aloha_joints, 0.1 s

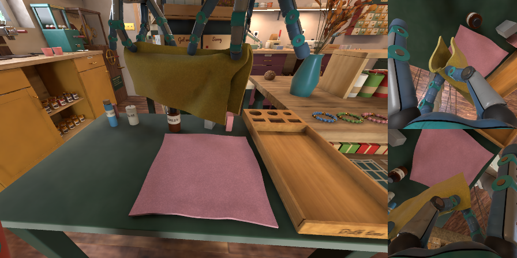R joints 98 -1 -57 63 84 -102 -111, 397 135 246, 0 1 -100, -98 -22 0, 1, tips 0 7 119, 83 0 119, 0 21 121, -75 0 122. L joints 59 80 -38 119 -81 102 66, 386 347 247, 0 0 -100, 98 22 0, 2, tips 0 -6 119, 77 0 121, 0 -22 120, -79 0 121. Torso joints 450. Base. Head 34 32. Camera 152 50 265, 70 48 -53, 56 -83 0
[1.031, 1.392, -0.670, 2.070, -1.418, 1.787, 1.147, 0.02, 0.000, -0.006, 0.119, 0.077, 0.000, 0.121, 0.000, -0.022, 0.120, -0.079, 0.000, 0.121, 1.710, -0.024, -1.004, 1.096, 1.469, -1.783, -1.929, 0.01, 0.000, 0.007, 0.119, 0.083, 0.000, 0.119, 0.000, 0.021, 0.121, -0.075, 0.000, 0.122, 0.450, 0.000, 0.000, 0.000, 0.597, 0.560]

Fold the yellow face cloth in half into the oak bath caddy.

[1.025, 1.408, -0.662, 2.089, -1.410, 1.781, 1.152, 0.00, 0.000, -0.024, 0.102, 0.077, 0.000, 0.122, 0.000, 0.008, 0.101, -0.079, 0.000, 0.121, 1.711, -0.022, -1.002, 1.116, 1.470, -1.787, -1.909, 0.00, 0.000, 0.025, 0.103, 0.085, 0.000, 0.117, 0.000, -0.009, 0.101, -0.076, 0.000, 0.121, 0.450, 0.022, 0.002, -0.048, 0.597, 0.560]
